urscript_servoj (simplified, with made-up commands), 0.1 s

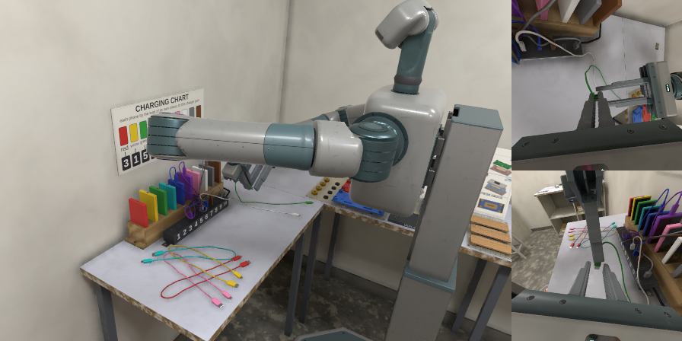R joints 60 52 -82 112 -71 38 -36, 520 -70 135, 0 83 -56, 95 -16 -25, 30. L joints 91 28 -110 112 -92 37 -98, 528 -45 151, 0 -56 -83, 0 -83 56, 7. Torso joints 765. Base. Camera -51 961 733, 44 -80 -41, -86 -50 6
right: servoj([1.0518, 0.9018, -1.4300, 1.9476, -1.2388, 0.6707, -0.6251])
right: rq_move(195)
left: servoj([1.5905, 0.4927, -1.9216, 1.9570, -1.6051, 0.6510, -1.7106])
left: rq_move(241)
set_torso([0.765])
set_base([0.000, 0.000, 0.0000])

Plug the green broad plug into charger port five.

right: servoj([1.0879, 0.9650, -1.4519, 1.9979, -1.2685, 0.6987, -0.5244])
left: servoj([1.6006, 0.4918, -1.9316, 1.9633, -1.6387, 0.6597, -1.6838])
left: rq_move(255)
set_base([0.000, 0.000, 0.0004])
